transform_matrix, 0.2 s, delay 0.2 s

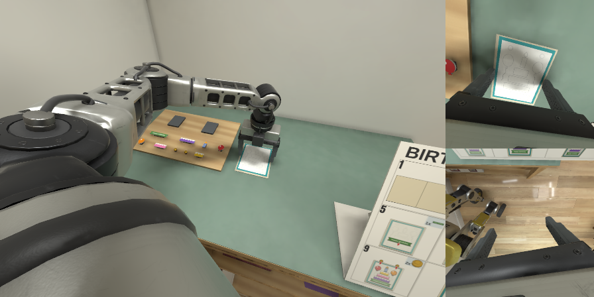R 319 -271 1037, 0 0 -100, 71 -71 0, 100. L 470 322 872, -1 0 -100, 52 -85 0, 96. Base. Head 49 44. Camera 94 62 1323, 47 55 -69, 75 -66 0
right matrix: 0.706 0.708 0.004 0.319 0.708 -0.706 0.002 -0.271 0.004 0.001 -1.000 1.037; gripper: 0.100
left matrix: 0.852 0.524 -0.005 0.470 0.524 -0.852 0.001 0.322 -0.004 -0.004 -1.000 0.872; gripper: 0.096
base: 0.000 0.000 0.000
head: 0.855 0.763

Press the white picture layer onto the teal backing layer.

left matrix: 0.852 0.523 -0.004 0.469 0.523 -0.852 0.000 0.322 -0.003 -0.002 -1.000 0.879; gripper: 0.016
head: 0.853 0.762
